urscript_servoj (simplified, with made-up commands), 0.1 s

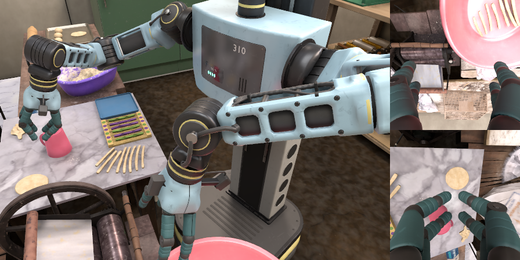R joints 45 51 -33 111 52 -105 55, 517 -300 774, 32 -12 -94, 88 -32 34, 9, tips 19 -13 131, 19 13 131, -19 13 131, -19 -13 131. L joints -44 131 45 122 98 -55 -49, 472 172 799, 31 -13 -94, 38 92 0, 112, tips 19 66 131, 19 -66 131, -19 -66 131, -19 66 131. Torso joints 486. Base. Camera 639 444 1259, -53 -59 -61, -74 68 -1
right: servoj([0.7775, 0.8932, -0.5692, 1.9430, 0.9015, -1.8343, 0.9627])
right: rq_move(234)
right: set_thumb([0.019, -0.013, 0.131])
right: set_index([0.019, 0.013, 0.131])
right: set_middle([-0.019, 0.013, 0.131])
right: set_ring([-0.019, -0.013, 0.131])
left: servoj([-0.7671, 2.2806, 0.7936, 2.1279, 1.7028, -0.9586, -0.8471])
left: rq_move(0)
left: set_thumb([0.019, 0.066, 0.131])
left: set_index([0.019, -0.066, 0.131])
left: set_middle([-0.019, -0.066, 0.131])
left: set_ring([-0.019, 0.066, 0.131])
set_torso([0.486])
set_base([0.000, 0.000, 0.0000])

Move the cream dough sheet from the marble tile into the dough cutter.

right: servoj([0.7736, 0.8984, -0.5648, 1.9513, 0.9044, -1.8340, 0.9655])
right: rq_move(233)
right: set_middle([-0.019, 0.014, 0.131])
right: set_ring([-0.019, -0.013, 0.130])
left: servoj([-0.7622, 2.2791, 0.7936, 2.1340, 1.7013, -0.9612, -0.8424])
set_base([0.011, 0.002, 0.0100])
